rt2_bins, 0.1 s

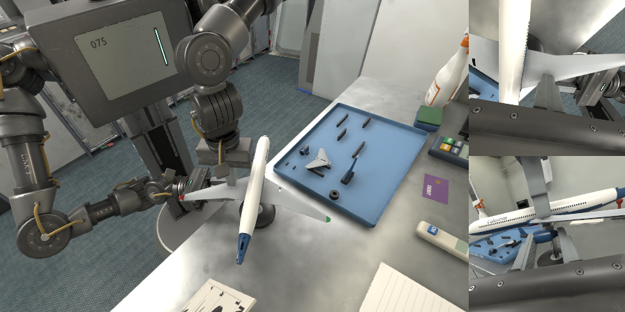R 479 35 87, 73 66 16, 67 -74 0, 35. L 486 36 131, 0 1 -100, -74 -68 0, 0. Base. Camera 807 -120 574, -61 33 -72, 57 81 -11

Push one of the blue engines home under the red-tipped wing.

0 128 128 128 128 128 128 254 128 128 128 128 128 128 255 128 128 128
